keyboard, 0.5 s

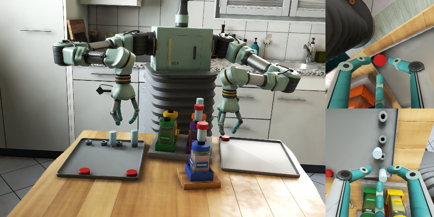R -141 406 1203, 0 100 0, 53 0 85, 41, tips 0 -29 146, 25 14 146, -25 14 146. L 292 474 1319, 0 100 0, 100 0 -8, 47, tips 0 31 146, 27 -16 147, -27 -16 147. Base. Camera 525, 1 28 96, 100 -4 0

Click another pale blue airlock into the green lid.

R> a17 f10 s3 e1
